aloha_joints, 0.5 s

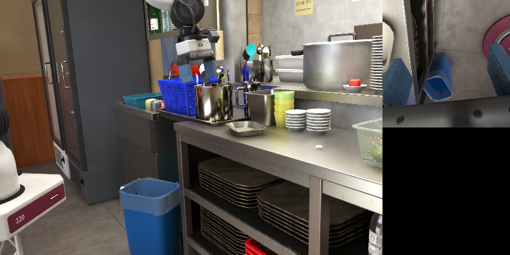R joints -19 -2 20 112 -8 43 -125, 665 200 1023, 16 -5 -99, -51 -86 -4, 94. Camera 896 -806 1085, -25 95 -21, 97 24 -6
[-0.327, -0.039, 0.351, 1.947, -0.142, 0.754, -2.183, 1.00]

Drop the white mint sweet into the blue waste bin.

[-0.287, 0.090, 0.385, 1.813, -0.345, 0.556, -2.205, 0.81]
